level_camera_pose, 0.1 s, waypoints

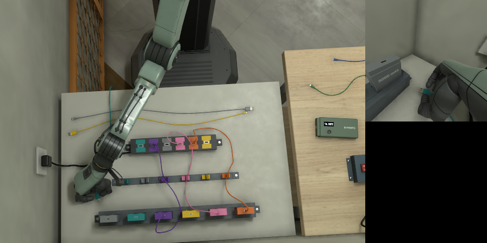R -290 1420 20, 14 91 -40, -94 0 -34, 10, tips 22 36 129, 23 77 131, 8 52 89, -13 48 79. Base. Camera 2269, 0 98 20, 100 0 0
R427855255514591460406500466010t500500500i500500500m500500500r500500500 B500500500

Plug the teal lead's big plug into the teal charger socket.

R428856255514591460406500467010t500499500 B501500500
